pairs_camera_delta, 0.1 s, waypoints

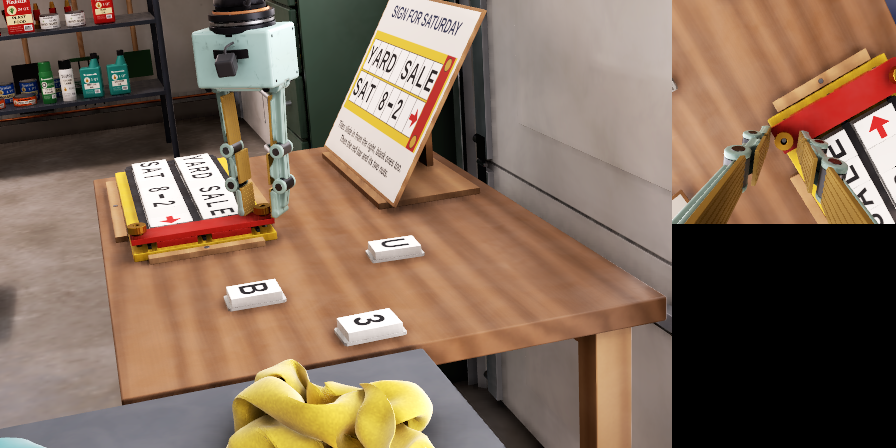R -105 -38 1465, 8 95 31, -91 -5 41, 40. Camera 456, -9 -95 -30

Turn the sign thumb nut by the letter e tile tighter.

position x=+0 y=-2 z=-1 rotation rx=+0.0 ry=-0.7 rz=-0.2 grip=+1
